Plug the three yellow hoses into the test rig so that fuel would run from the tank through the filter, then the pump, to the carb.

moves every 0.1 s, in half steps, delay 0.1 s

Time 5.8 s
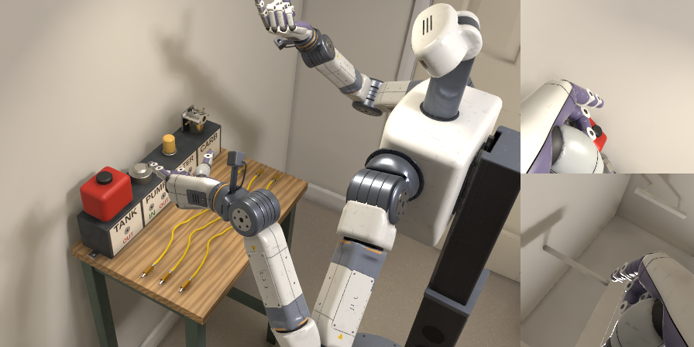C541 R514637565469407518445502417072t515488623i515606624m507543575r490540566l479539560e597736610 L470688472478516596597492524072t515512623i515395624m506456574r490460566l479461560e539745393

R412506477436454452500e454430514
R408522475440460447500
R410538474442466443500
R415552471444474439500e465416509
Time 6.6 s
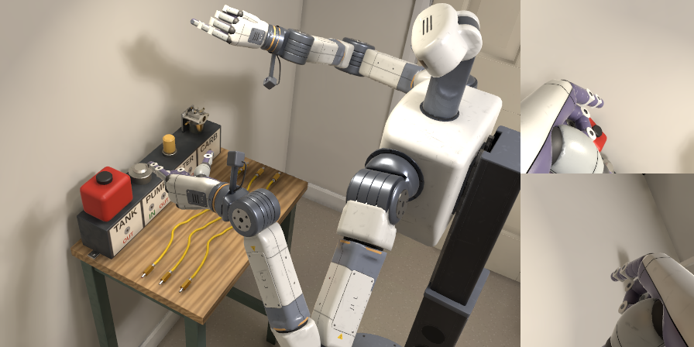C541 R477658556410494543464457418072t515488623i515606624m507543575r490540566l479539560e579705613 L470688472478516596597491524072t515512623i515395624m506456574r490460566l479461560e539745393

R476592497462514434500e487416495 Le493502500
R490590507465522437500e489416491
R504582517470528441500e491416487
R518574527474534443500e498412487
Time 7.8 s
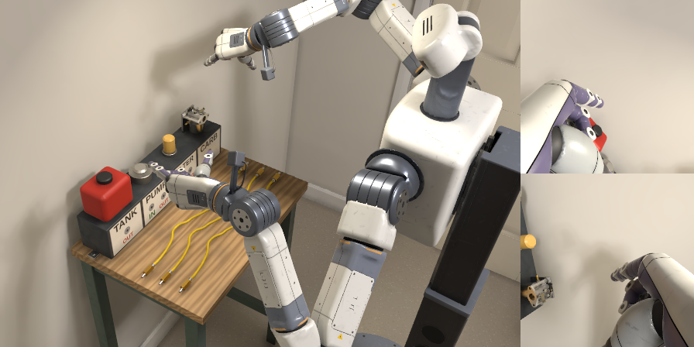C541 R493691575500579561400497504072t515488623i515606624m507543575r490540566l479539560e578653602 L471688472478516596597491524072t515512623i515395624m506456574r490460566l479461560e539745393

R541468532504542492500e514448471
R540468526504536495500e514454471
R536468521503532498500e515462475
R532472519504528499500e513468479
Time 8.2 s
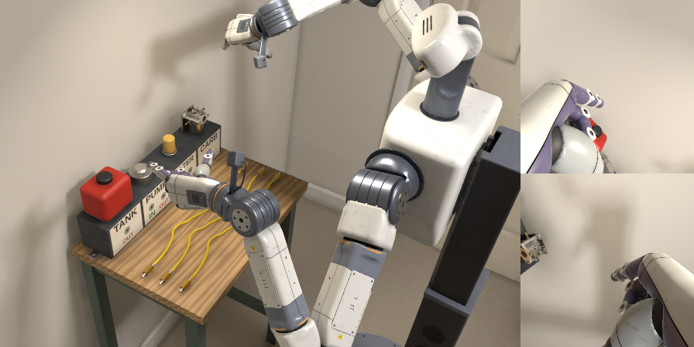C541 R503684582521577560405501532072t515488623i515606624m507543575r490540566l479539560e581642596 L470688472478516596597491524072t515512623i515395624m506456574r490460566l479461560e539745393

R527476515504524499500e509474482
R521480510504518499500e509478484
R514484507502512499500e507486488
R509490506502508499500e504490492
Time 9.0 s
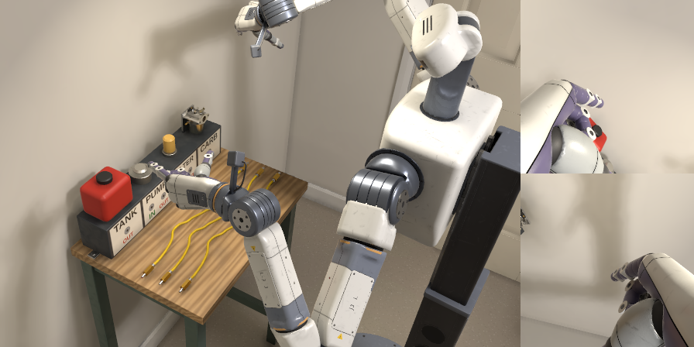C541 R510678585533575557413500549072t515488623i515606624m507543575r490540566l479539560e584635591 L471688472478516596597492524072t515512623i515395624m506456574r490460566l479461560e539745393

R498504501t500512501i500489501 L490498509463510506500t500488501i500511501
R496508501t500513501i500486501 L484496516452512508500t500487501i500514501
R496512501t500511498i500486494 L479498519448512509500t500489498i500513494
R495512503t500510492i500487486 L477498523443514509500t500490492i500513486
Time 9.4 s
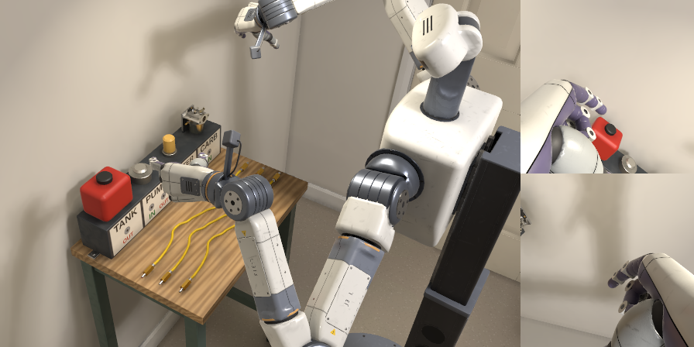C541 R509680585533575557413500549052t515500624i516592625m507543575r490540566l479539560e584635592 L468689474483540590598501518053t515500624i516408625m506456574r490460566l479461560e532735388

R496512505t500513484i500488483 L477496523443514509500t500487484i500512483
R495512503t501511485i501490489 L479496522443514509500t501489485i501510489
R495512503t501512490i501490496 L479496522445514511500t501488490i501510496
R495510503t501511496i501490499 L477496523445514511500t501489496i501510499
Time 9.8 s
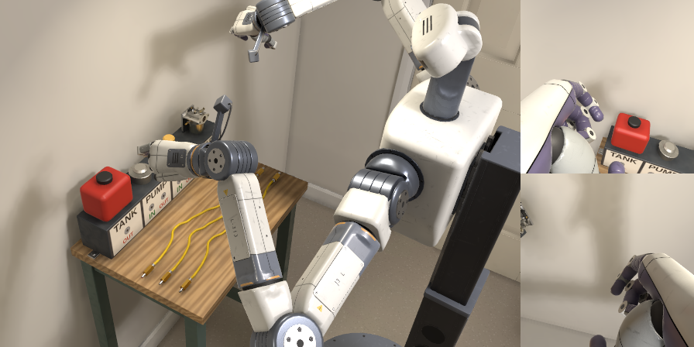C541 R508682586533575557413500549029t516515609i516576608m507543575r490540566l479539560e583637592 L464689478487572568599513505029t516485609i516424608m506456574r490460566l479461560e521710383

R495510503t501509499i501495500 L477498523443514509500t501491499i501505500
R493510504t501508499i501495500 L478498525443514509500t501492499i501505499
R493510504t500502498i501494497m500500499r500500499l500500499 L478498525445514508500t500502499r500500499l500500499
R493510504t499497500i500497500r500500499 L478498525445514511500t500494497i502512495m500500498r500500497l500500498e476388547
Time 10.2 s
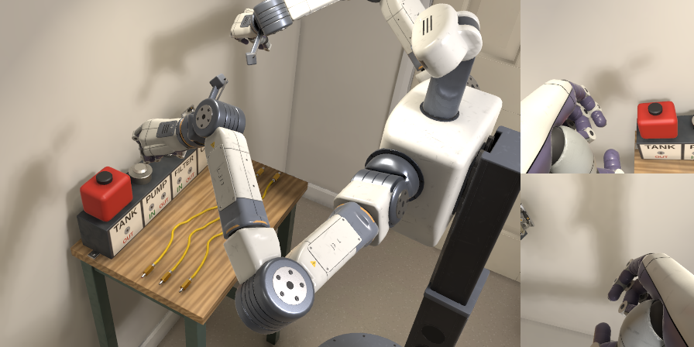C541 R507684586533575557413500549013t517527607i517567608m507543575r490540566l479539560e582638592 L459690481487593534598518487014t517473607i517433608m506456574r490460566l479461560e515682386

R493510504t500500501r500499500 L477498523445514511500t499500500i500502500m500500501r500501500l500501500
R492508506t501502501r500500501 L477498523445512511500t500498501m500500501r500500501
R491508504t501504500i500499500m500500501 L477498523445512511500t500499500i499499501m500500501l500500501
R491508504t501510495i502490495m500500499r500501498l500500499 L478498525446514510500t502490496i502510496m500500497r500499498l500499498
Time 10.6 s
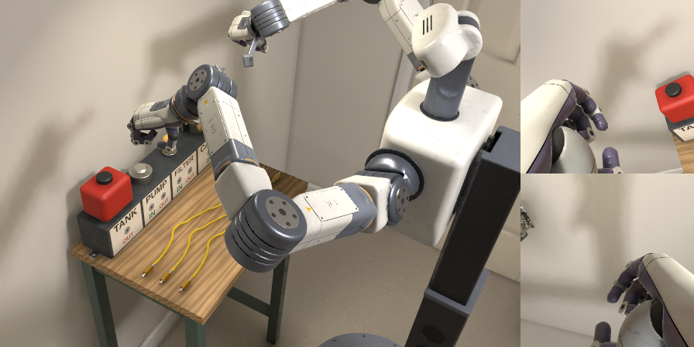C541 R506686587533575557413500549012t517527607i517565608m507543574r490540566l479539559e581639593 L453690485482598496594516471011t517472606i518436607m506456574r490460566l479461560e510658398

R493508504t500501500i500500499m500500501r500500499l500500501 L477498523445514508500t501499500i500499501m500500499r500500501l500499500
R493508504i500503501 L479500519443514509500m500500501r500500501
R493506504r500500501 L482500517446514510500l500500501e490456574
R494504502 L485500513455512509500
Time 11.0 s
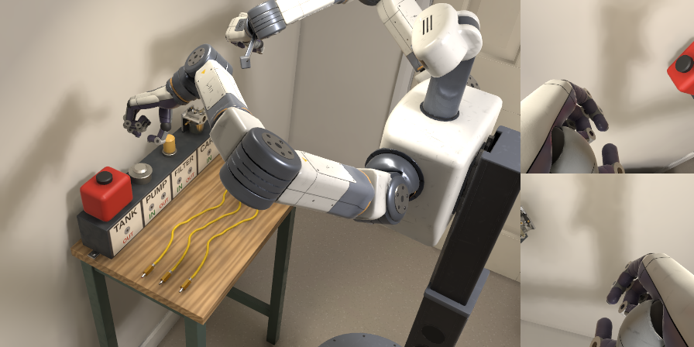C541 R504688588533575557413500549009t518530606i518564607m507543575r490540565l479539560e580640593 L448689488473587459589507456008t518470606i518437608m506457574r490460566l478460560e507643415

R496502501 L488500508466508506500
L494500502481504503500
L498498501494502502500
R502500499
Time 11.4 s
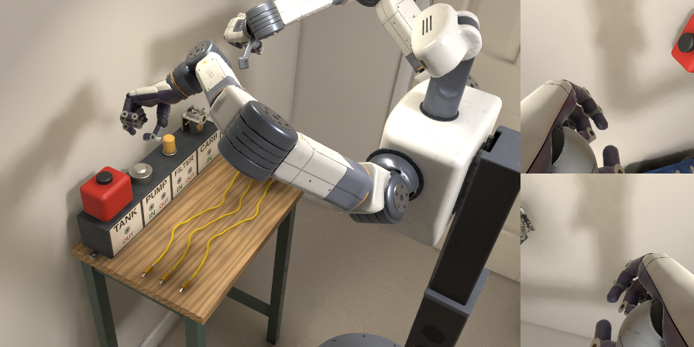C541 R503688589533575557413500549010t518529607i518565608m507543575r490540566l479539560e579641592 L446688489468576443587500451010t518471606i518435608m506457574r490460566l478460560e506638425

L502500499
hold
R498504501 L500504500
R500510500e501508497 L498510501e500512500
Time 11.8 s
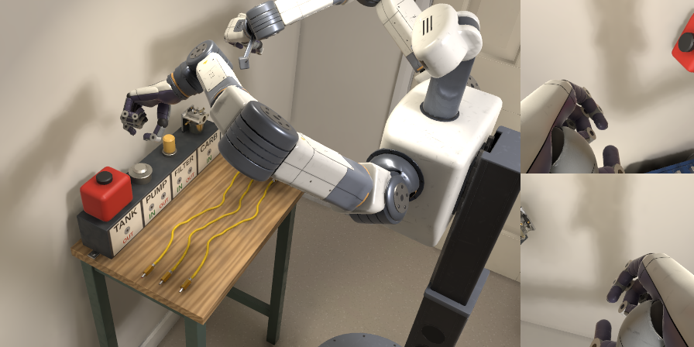C541 R503688589533575557413500549010t518529607i518565608m507543575r490540566l479539560e579641593 L446688489467576443587500450010t518471606i518435608m506457574r490460566l478460560e506638425

R500518500e501516497 L500518500e500520500
R500524500e502524499 L500526500e500528500
R500532500e500532500 L500530500e500532500
R500540500e500540500 L500538500e500540500
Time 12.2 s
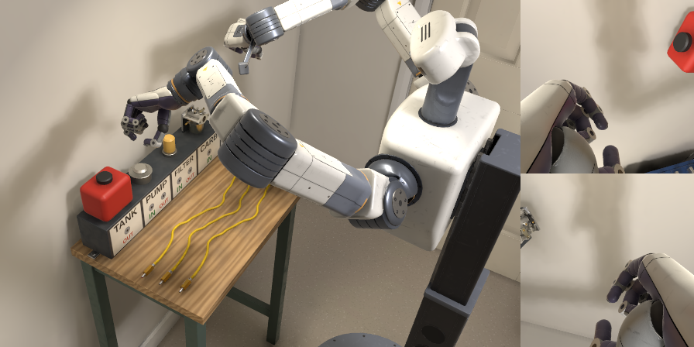C541 R503693589532575557413500549011t518529607i518565608m507543575r490540566l479539560e579644592 L446693489467576443587500450010t518471606i518435608m506457574r490460566l478460560e506641425

R500546500e500544500 L500544500e500544500
R500550500e498546501 L500552500e498546501
R500552500e497546502 L500554500e498544501
R500550500e497546502 L500550500e498544501
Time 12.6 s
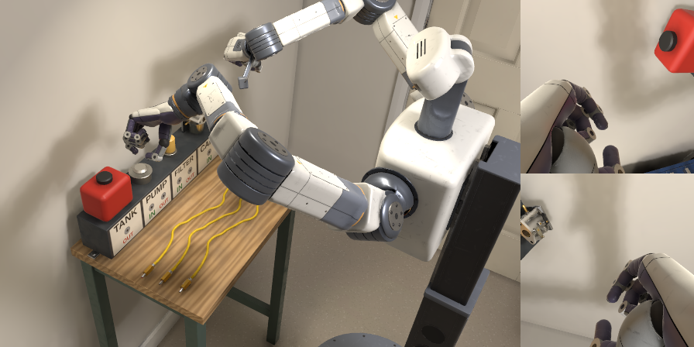C541 R503703589533575557413500549011t518529607i518565608m507543575r490540566l479539560e579653592 L446703489467576443587500450010t518471606i518435608m506457574r490460566l478460560e506650425

R500544500e500542500 L500544500e498542501
R500540500e500540500 L500540500e500542500
R500540500e500542500 L500542500e500542500
R500540500e500542500 L500540500e500542500
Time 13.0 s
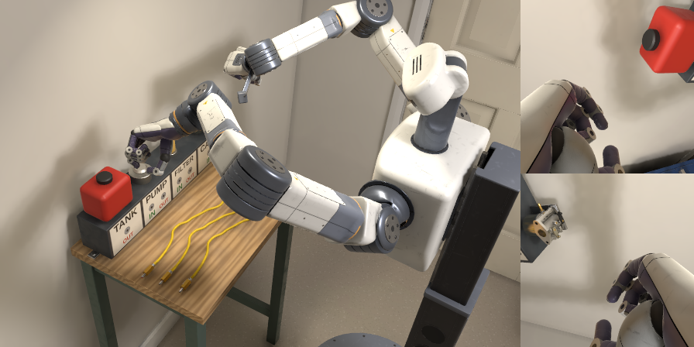C541 R503713589533575557413500549011t518529607i518565608m507543575r490540566l479539560e579662593 L446713489467576443587500450010t518471606i518435608m506457574r490460566l478460560e506659425

R500540500e500542500 L500542500e500542500
R500540500e500542500 L500540500e500542500
R500542500e500542500 L500542500e500542500
R500542500e500540500 L500540500e500542500
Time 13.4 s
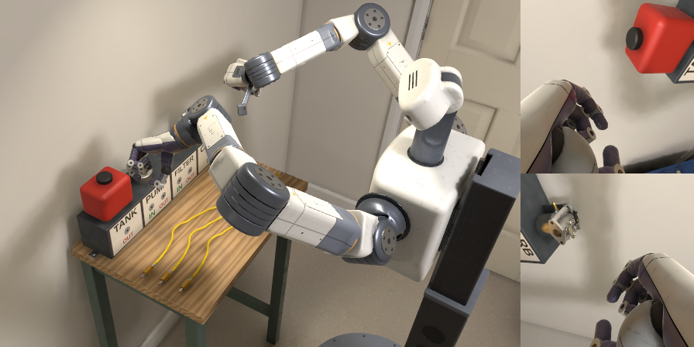C541 R503721589533575557413500549011t518529607i518565608m507543575r490540566l479539560e579671593 L446721489467576443587500450010t518471606i518435608m506457574r490460566l478460560e506668425

R500540500e500540500 L500540500e500540500
R500540500e500540500 L500540500e500540500
R500540500e500540500 L500540500e500540500
R500540500e500540500 L500540500e500540500
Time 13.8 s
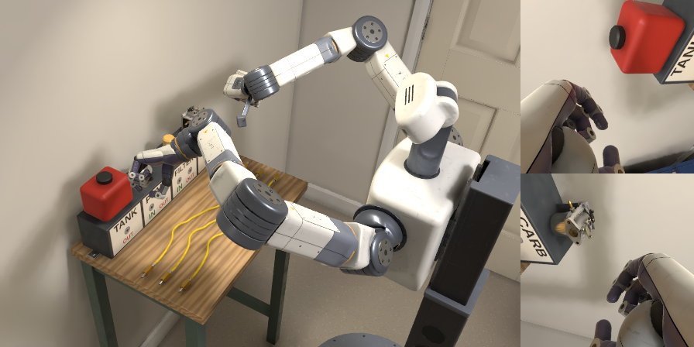C541 R503730589533575557413500549011t518529607i518565608m507543575r490540566l479539560e579680593 L446730489467576443587500450010t518471606i518435608m506457574r490460566l478460560e506677425

R500538500e500540500 L500540500e500540500
R500540500e500540500 L500540500e500540500
R500540500e500540500 L500538500e500540500
R500540500e500540500 L500538500e500540500
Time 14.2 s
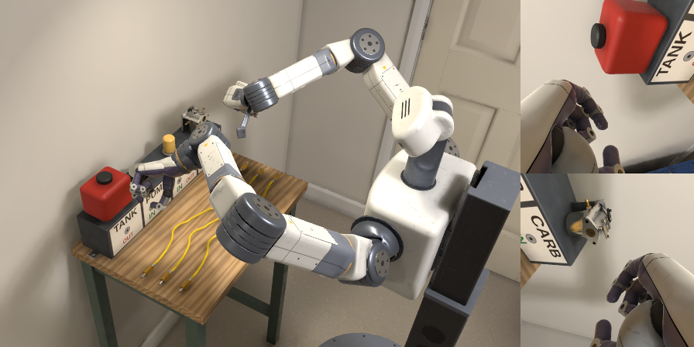C541 R503739589533575557413500549011t518529607i518565608m507543575r490540566l479539560e579688593 L446739489467576443587500450010t518471606i518435608m506457574r490460566l478460560e506686425

R500538500e500540500 L500540500e500540500
R500538500e502538499 L500538500e501538502
R500540500e500540500 L500540500e500540500
R500540500e500540500 L500540500e500540500
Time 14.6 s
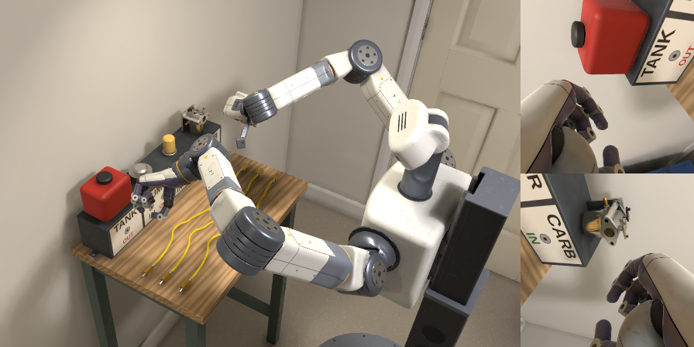C541 R503747589533575557413500549011t518529607i518565608m507543575r490540566l479539560e579697593 L446747489467576443587500450010t518471606i518435608m506457574r490460566l478460560e506694425

R500540500e500540500 L500542500e500540500
R500542500e500542500 L500542500e500542500
R500542500e500542500 L500542500e500542500
R500540500e500540500 L500540500e500540500
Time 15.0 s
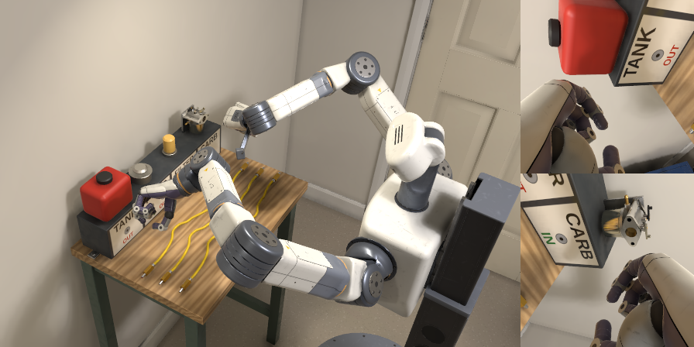C541 R503756589533575557413500549011t518529607i518565608m507543575r490540566l479539560e579706593 L446756489467576443587500450010t518471606i518435608m506457574r490460566l478460560e506703425

R500538500e500540500 L500538500e500540500
R500538500e500540500 L500538500e500540500
R500540500e500540500 L500540500e500540500
R500542500e500540500 L500542500e500540500
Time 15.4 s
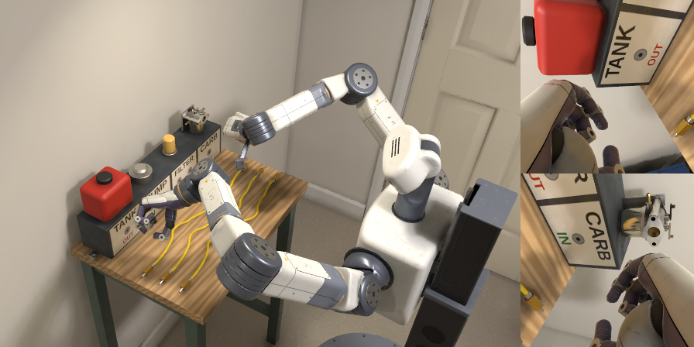C541 R503764589533575557413500549011t518529607i518565608m507543575r490540566l479539560e579714593 L446764489467576443587500450010t518471606i518435608m506457574r490460566l478460560e506711425

R500540500e500540500 L500540500e500540500
R500538500e500540500 L500538500e500540500
R500536500e502538499 L500534500e502540499
R500530500e503536498 L500530500e503538501
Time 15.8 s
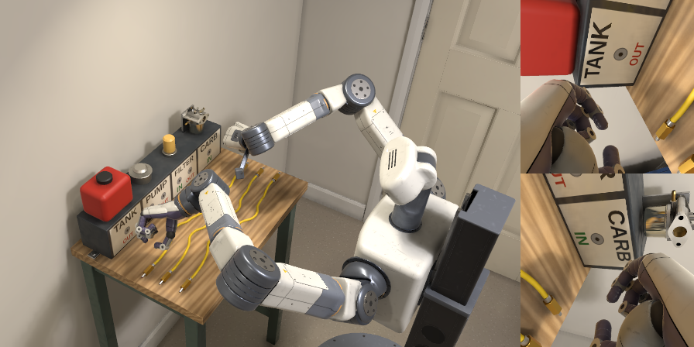C541 R503773589533575557413500549011t518529607i518565608m507543575r490540566l479539560e579723593 L446773489467576443587500450010t518471606i518435608m506457574r490460566l478460560e506720425

R500522500e503528498 L500522500e503530501
R500514500e502518499 L500514500e500518500
R500508500 L500506500
L500504500
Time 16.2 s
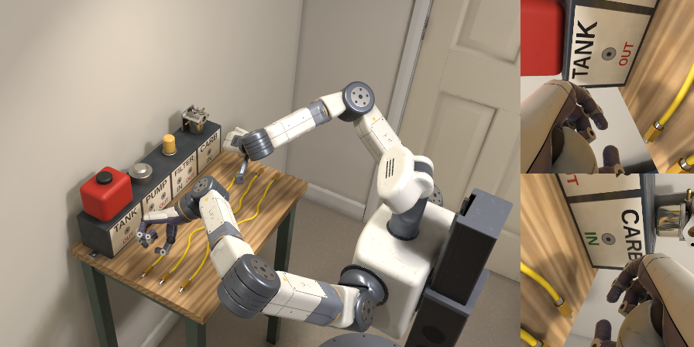C541 R503777589532575557413500549011t518529607i518565608m507543575r490540566l479539560e579729592 L446777489467576443587500450010t518471606i518435608m506457574r490460566l478460560e506726425

hold
hold
hold
R499528503499502498500t500501500i500499500 L499528503498500497500i500501500
R497556507498502497500t500506498i500495498m500500498r500500499l500500498 L499556506496500493500t500495499i501505498m500500499r500500499l501500499
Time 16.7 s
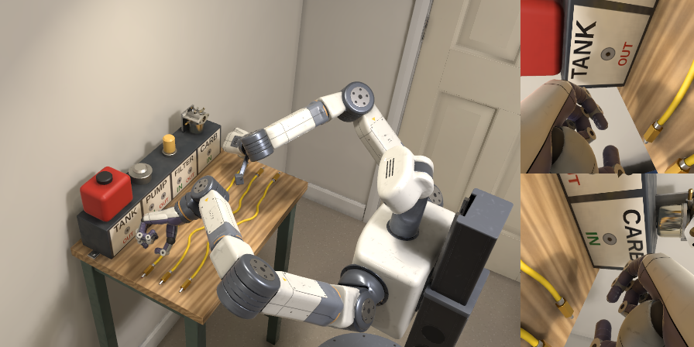C541 R503777589533575557413500549011t518529607i518565608m507543575r490540566l479539560e579729592 L446777489467576443587500450010t518471606i518435608m506457574r490460566l478460560e506726425

R496572508497500495500t500503500i500497500m499500500r500500501l500500499 L496572508494500492500t500498500i500502500m500499500r500500499l501501500e475522520
R497570507497500495500t501506497i501495498m500500498r500500499l500500499 L497570507494500492500t500495498i500505498m500500499l500500499e467536515
R499556503t500499501i500501501m500500501r500500501l501500501 L499558503496498493500t500501501i500499501m500500501r500500501l500500501e472534512
R500540500499500498500t500503498i500495498m500500499r500500499l501500499 L501542502497498495500t500501501i500499501
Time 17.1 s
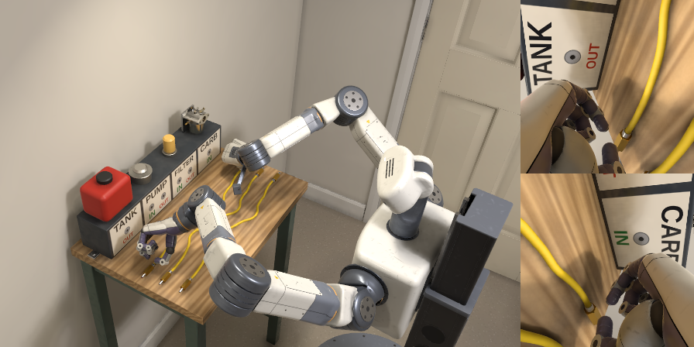C541 R503790590535575555414504550004t518533606i518561607m506543574r490540566l478539559e576735595 L446790490472575440587494451005t518468606i518439607m506456574r490460566l479461559e501731428

R500522500t499497501i499502501m500500501r500500501l500500501 L501520502
R500508500497500499500
hold
R498506501499500498500t500499501i499502502
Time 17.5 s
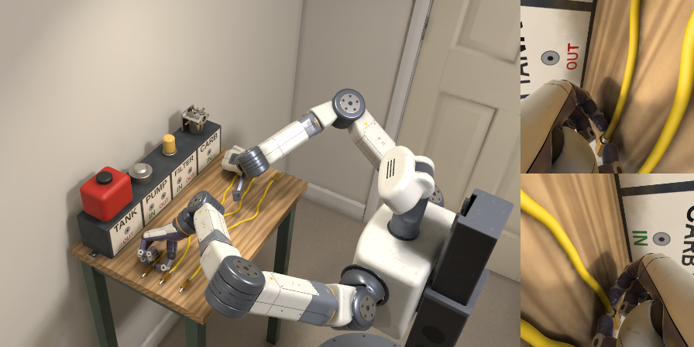C541 R503795590536576555414504550005t517532606i518561606m506543574r490540566l479539560e575737595 L446794490473575439587492452006t518469607i518438607m506456575r490460567l479461560e499733430

Rt500504500i500497502 L498510501t500495500i501504501
R498508501 L498512501
R498510501t500504500i500496501 L500514500i501505501
Rt500503500i500496501 L502514499498502497500t500502500i500501500
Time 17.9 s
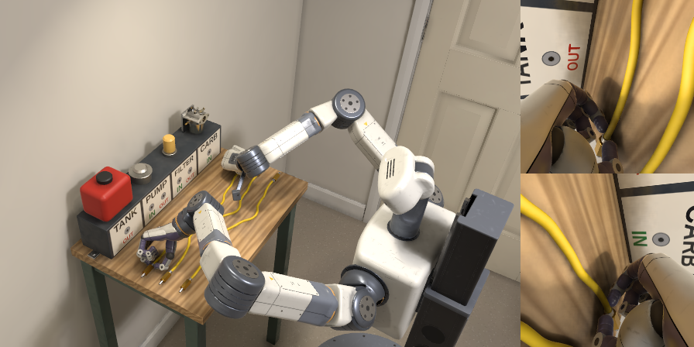C541 R503795590535576555414504550001t517535606i518559607m506543574r490540567l478539560e575737595 L446794490473575439587492452002t518465607i518440608m506456575r490460567l479461560e499733430

Ri500496501 Lt500497497i501505497m500500498r500500498l500500498
Rt500502500i500496501 Lt501490494i502511494m500500497r500500497
Rt500497500i500496500 Lt501485491i503515492m500500497l501500497
Ri500495500 Lt501489494i502512495m500500497r500500497l501499497
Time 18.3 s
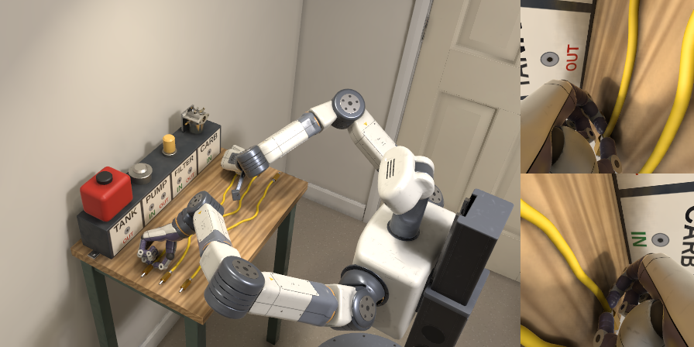C541 R502794590535576555414504550000t517537606i518558608m506543574r490540567l478539560e575737595 L446795490473575440587492451000t519461604i519444605m506457572r490460564l479461558e499733430

Lm500500497r500500497
Rt500503498i500498499r500500499l501500499 Lt500490495m500500497r500500497l500500498
Rt501510495i501493496m500500498r500500497l501500498 Lt500489494i500512494m500500497r500500497l500500498
Rt502516492i503488493m500500497l501500497 Lt500488493m500500497l500500498
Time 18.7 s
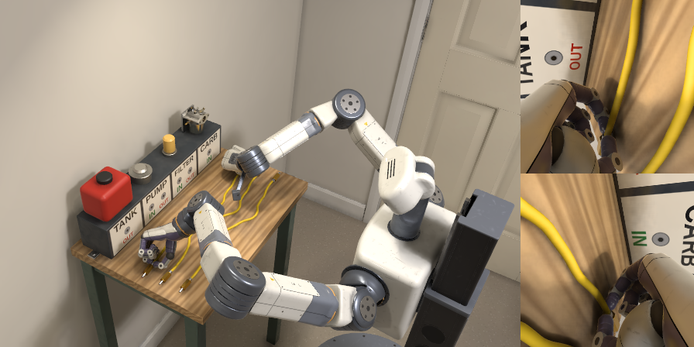C541 R503795590535576555414504550000t517535606i519555607m506543574r490540566l479539559e575737595 L446794490472575440587493451000t520461605i522444606m506456569r490460561l479460555e499733429

Ri503488493m500500497r500500497 Li500513493m500500497r500499497l500499498
Rm500500497r500500497l500500497 Lm500500497l500499498
R500506500m500500497r500500497 L498506497m500500497r500499498l500499498
R499494498t502513493m500500497r500500497l500500498 L499496498m500499498r500499498l500499498
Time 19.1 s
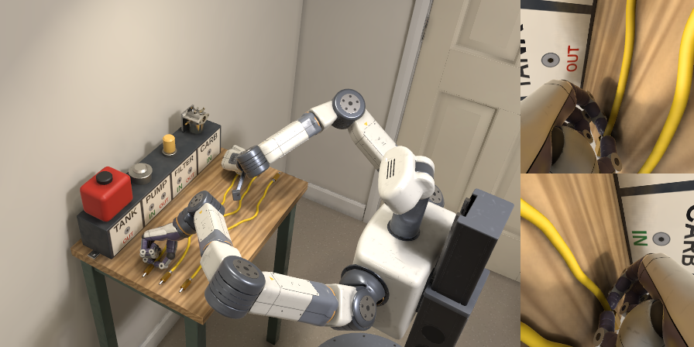C541 R503795590535576555414504550000t518538605i519555606m507543570r490540562l479540556e575737595 L446794490473575440587492451000t519461605i520444606m506456565r490459558l478459553e499733430

R498478497499492498500i503488494m500500497r500500497l501501498 L501480502498508497500
R494458492499474498500t501512493i502488494m500500497l501501498e526474506 L506460508498524497500t500489494i501512494m500499499r499499499
R493448483499458498500t501508496i502492497m500500497r500501497l500501498 L512450518498542497500t499493496i500508496r499499499
R488450475497448499500t501506497i501494498m500500497l500500498 L516452528498552497500t499495498i500506498
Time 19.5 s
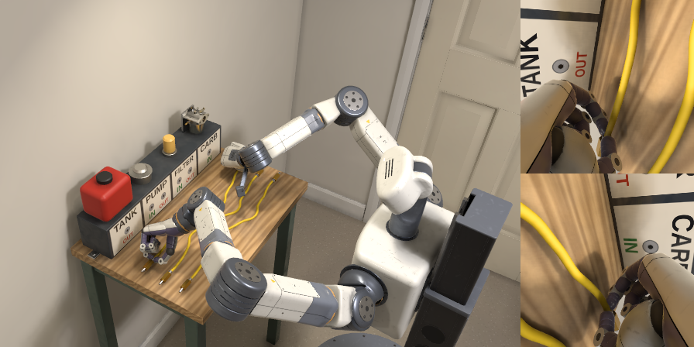C541 R502789589530576558408506539000t518538605i519555607m507543566r490540559l479540553e577735596 L446789492468575442580489441000t519461605i520445607m506455563r490458556l478458551e501732427

R479464469496444498500t500508496i500492496m500501498l500501498 L519464538498556497500t500494497i501507497r500499499
R473476463496444498500t500510495i500491495m500501498r499501499 L521476546497558495500t500492496i501508496r500499500
R472484459496444498500t501512493i502490494m500501499l500501499e517506518 L523486548497558495500t501490495i502510495e498518479
R471490454497442499500t502513492i503488493m500501499r499501499e512510518 L524492549498558497500t501488494i502511494e494522485
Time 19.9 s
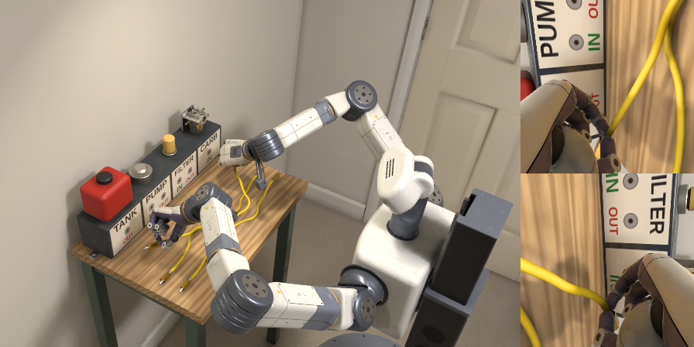C541 R496782582506577564400508499000t518538606i519555607m507544563r490541557l479541551e583733600 L450782501449575458549485414000t518461606i519445607m506455563r490457556l478458551e503733420

R470496455497442499500t502514491i503487492r500501499e506518520 L523498552498558494500t501487492i502513492e491520490
R466504458496442498500t502515491i503486492r500502499e500526522 L521502553498558494500t501486492i500514491e489518498
R464508461496442498500e496532519 L517506554497556495500e485520503
R459510465496442498500e491538518 L511512553497556495500
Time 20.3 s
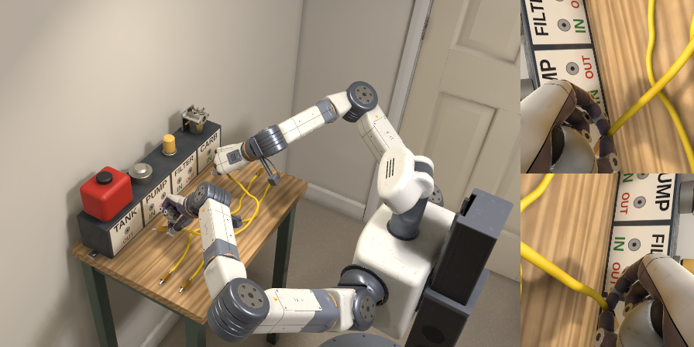C541 R488781572480578559410509458000t518538606i519554607m507545563r490543556l478542551e585737604 L454782513438576481509483402000t517460605i519446608m506455563r490457556l478458551e501737418

R459514475496444498500 L503514551497558495500
R459518486496442498500 L493518543499560496500
R466520496497446499500 L486520533499554496500t503486491
R475516502497456499500 L485518520498544497500
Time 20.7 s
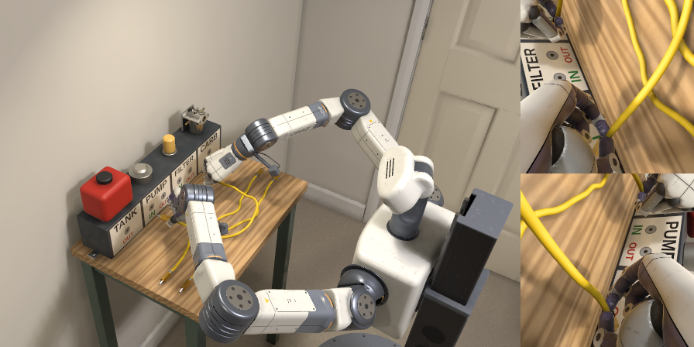C541 R479784567459580544435509424000t518538606i519554607m507545563r490543556l478542551e582746608 L454785524438578506467481407000t517460605i519446608m506455563r490457556l478458551e497742421

R485510506498470501500 L489512512499532498500
R493504504498484501500 Lt502487493i503513492
Rt502514492i503487493 Lt502491496i502509495
R502500499t501510495i502491495 Lt501494497i501507496
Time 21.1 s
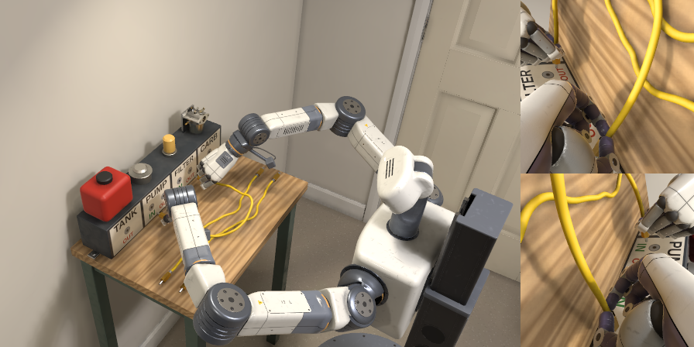C541 R476786567452581534451507413000t518538606i519554607m507545563r490543556l478542551e580754610 L453787527441579517451481415000t517460606i519446608m506455563r490457556l478458551e494747423

Rt500507497i501493497 Li501507496
Rt501508496
hold
hold
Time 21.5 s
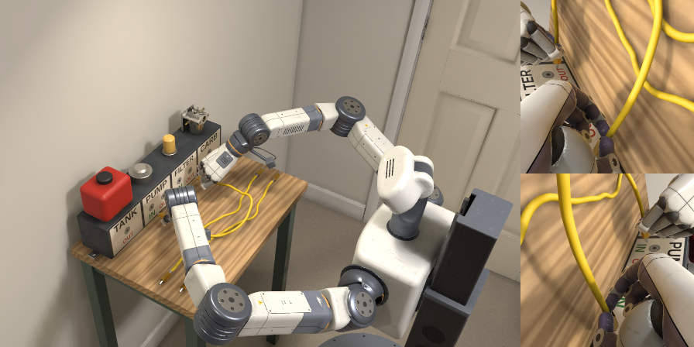C541 R476786567452580535450507413000t518537607i519554608m507545563r490543556l478542551e580754610 L453787527441579517451481415000t517460606i519446608m506455563r490457556l478458551e494747423

hold
hold
hold
hold
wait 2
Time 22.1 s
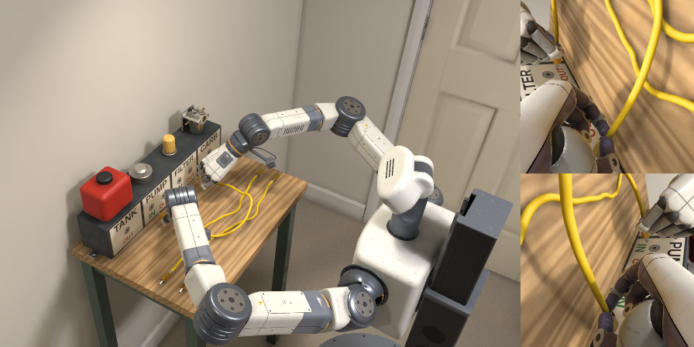C541 R476786567452580535450508413000t518537607i519554608m507545563r490543556l478542551e580754610 L453787527441579517451481415000t517460606i519446608m506455563r490457556l478458551e494747423

hold
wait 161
R498492501 L497494502
R494486502 L493488504
R491484504 L492486506
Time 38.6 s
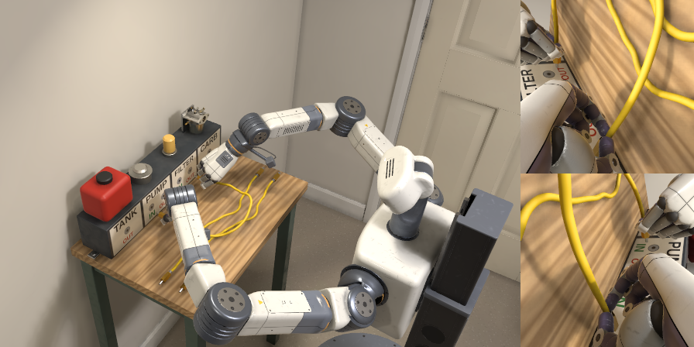C541 R476785567452580535450507413000t518537607i519554608m507545563r490543556l478542551e580754610 L452786527441579517451481415000t517460606i519446608m506455563r490457556l478458551e494747423

R489486505 L491488504
R490488507 L491492504
R492492506 L490494507
R491496504e496492493 L490498507
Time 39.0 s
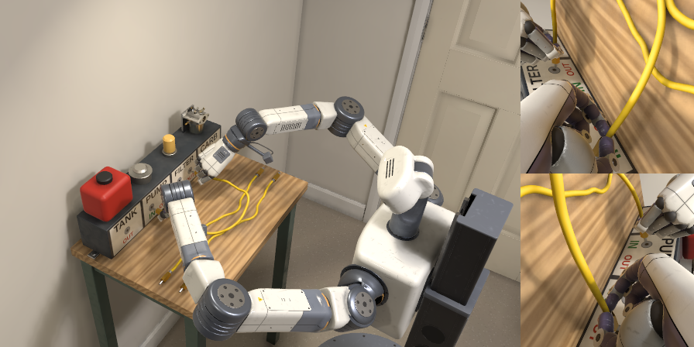C541 R474783569452581535450507413000t518537607i519554608m507545563r490543556l478542551e579754609 L450784528441579517451481415000t517460606i519446608m506455563r490457556l478458551e493746425

R489500505 L492500506
R492502506 L493500504
R493506504 L492500506
R492508506 L493500507
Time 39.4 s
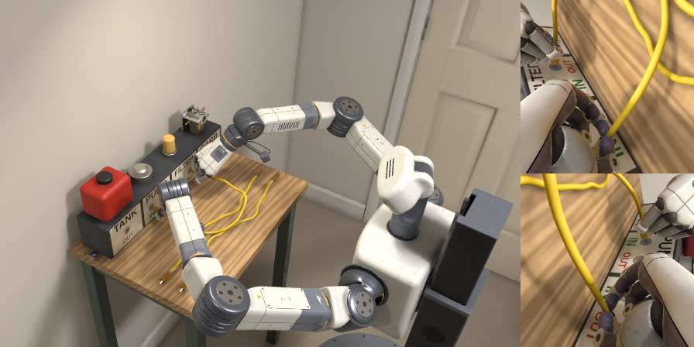C541 R472783569452581535451508413000t518537607i519554608m507545563r490543556l478542551e578753608 L449784529441579517451481415000t517460606i519446608m506455563r490457556l478458551e493746427

R492510506t501509495i502492496 L492502506t502492496i502508495
R492510506t501511494i502491495 L492504506t502490495i502510494
Rt501512493i502490494 Lt502489494i502511493
Rt501514493i501488493 Lt501487493i501513492
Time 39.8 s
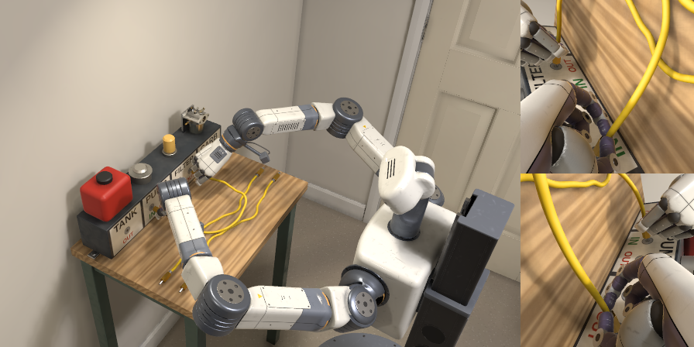C541 R471784569452580535451508413000t518537606i521554608m507545563r490543556l478542551e577754608 L448784529441579517451481415000t518461605i520446608m506455563r490457556l478458551e493746428

Rt501515492i501487492 L493502504t502486492i502514491
Rt502516491i503486491 Lt502485492
R491504508 L490504507
R485506513 L484506508
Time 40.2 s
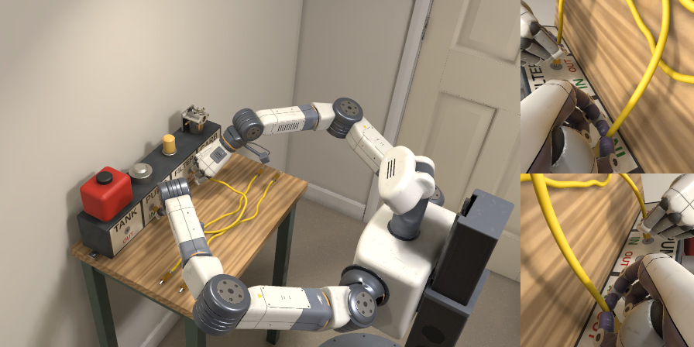C541 R471784569452580535450508413000t518538606i519554607m507545563r490543556l478542551e577754608 L448784529441579517451481415000t517461605i519446608m506455563r490457556l478458551e493746428

R480508516 L476506511
R478510517 L475510512
R475508520 L473510513
R471512522 L468512514t502485492
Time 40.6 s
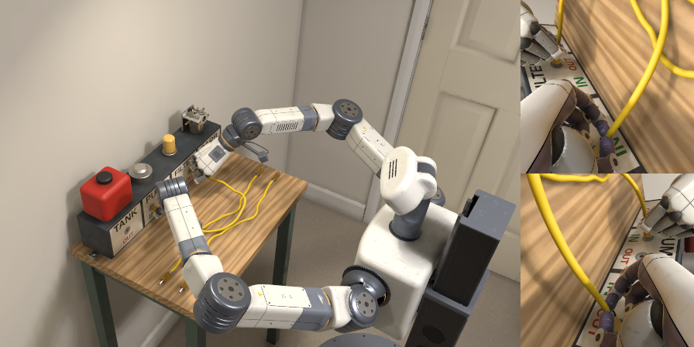C541 R470784571452580535451507413000t518538605i519554607m507545563r490543556l478542551e576755608 L447784530441579517451481415000t518461605i519446607m506455563r490457556l478458551e492746429

R470514523 L466512514
L466512514
hold
R477512520
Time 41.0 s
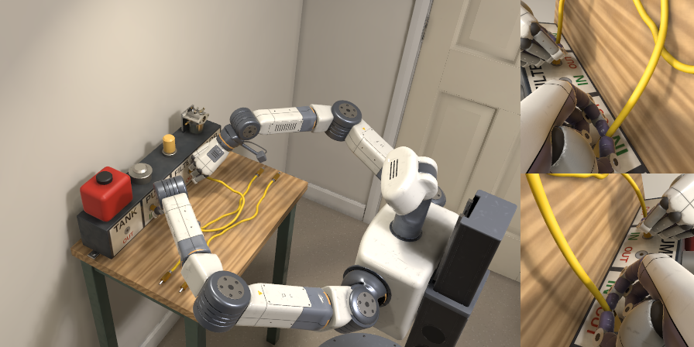C541 R469784571451580535451508413000t518538604i519554606m507545563r490543556l478542551e575756607 L446784531441579517451481415000t518461604i519447607m506455563r490457556l478458551e492746431

hold
R481510518i502487493 L477510508
R488506511 L486506505
R497502502 L496504501
R502500499 L502500499
R505498497i502486492 L505500497
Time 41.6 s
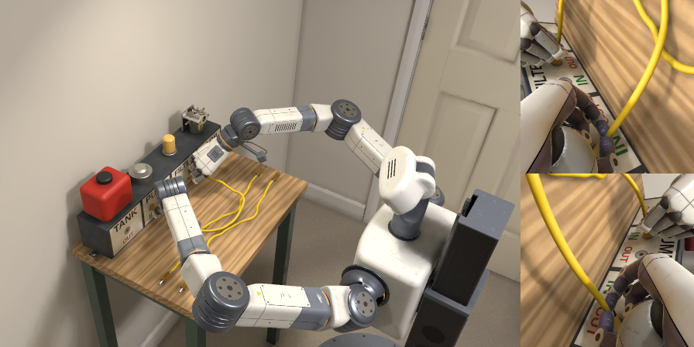C541 R469784571451580535450508414000t518538605i520554607m507545563r490543556l478542551e576755607 L446784531441579517451481415000t518461605i519446607m506455563r490457556l478458551e492746429

R505498497 L505500497
Rt501513493i502489493 Lt502488494i503512493
Rt501510495i502491495 Lt502488493
Rt501511494i502490494 Lt502486492i503514491
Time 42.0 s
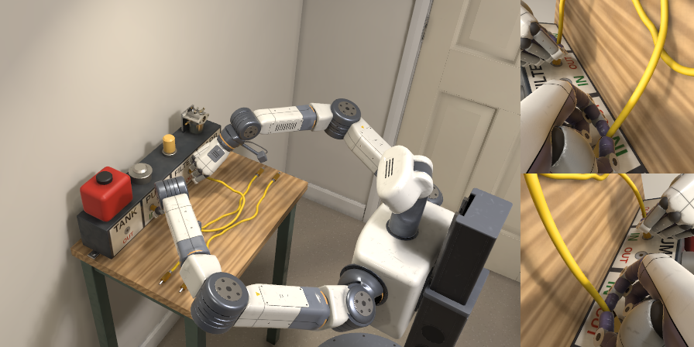C541 R470784571452580535450508414000t518538606i519554608m507545563r490543556l478542551e577755608 L447784531441579517451481415000t517460606i519446608m506455563r490457556l478458551e492745429

R501500497i501491494 L502500499t502487492i503512491
R499500498t499504496i496496496m500499504r500499502l501499503 L500500500t501495496i501505495m500500503r500502502l500501501
R500498500t499496499i496506499m500499509r500498506 L500498500t501506501i500495499m500503506r500501504l501502506
R500496500t499491502i495510500m500500508r500498506l501498507 L500496500t501511502i499489500m500500507r500501506l501502505
